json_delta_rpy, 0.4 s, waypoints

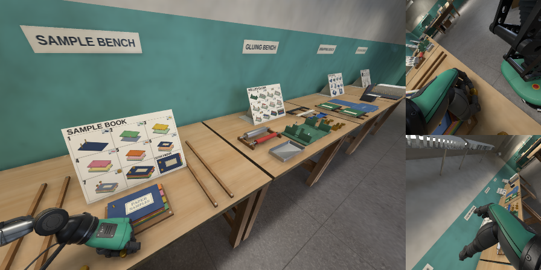R 202 -319 1459, 90 44 8, 41 -89 20, 96, tips 15 -12 123, 21 106 124, 4 106 125, -13 107 122, -28 104 102. L 322 202 817, 1 -1 -100, -6 100 -1, 6, tips 18 -31 106, 18 -61 108, 6 -44 67, -10 -40 59, -21 -40 54. Base. Camera 140 -9 1335, 84 -9 -53, -10 -100 1

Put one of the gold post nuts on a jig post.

{"right": {"position": {"x": 0.1, "y": 0.0, "z": 0.0}}, "left": {"position": {"x": -0.6, "y": 0.2, "z": 26.3}, "rotation": {"roll": 0.0, "pitch": -0.1, "yaw": 0.0}, "grip": 0.00, "thumb": {"thumb_x": 0.0, "thumb_y": -4.6, "thumb_z": -2.6}, "index": {"index_x": 1.2, "index_y": 7.0, "index_z": -2.9}, "middle": {"middle_x": 0.0, "middle_y": -1.0, "middle_z": -3.6}, "ring": {"ring_x": 0.0, "ring_y": -1.0, "ring_z": -2.2}, "little": {"little_x": -0.2, "little_y": -1.6, "little_z": -3.1}}, "base": {"forward": 0.0, "left": -0.1, "turn_left": 0.0}}
